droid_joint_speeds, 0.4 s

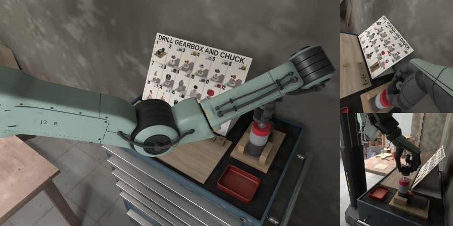R joints 37 55 57 37 -101 -67, 711 -317 200, 0 0 -100, 75 66 0, 34, tips 19 29 148, 31 82 150, 8 83 150, -14 51 67. Torso joints 780. Base. Camera 130 -502 711, 53 52 -67, 67 -74 -5

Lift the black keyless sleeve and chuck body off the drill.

[-0.14, -0.50, 0.92, -0.13, -0.06, 0.66, 0.83, 0.000, 0.000, 0.000, 0.000, 0.000, 0.000, 0.000, 0.000, 0.000, 0.000, 0.000, 0.000, 0.000, 0.000, 0.000, 0.000]
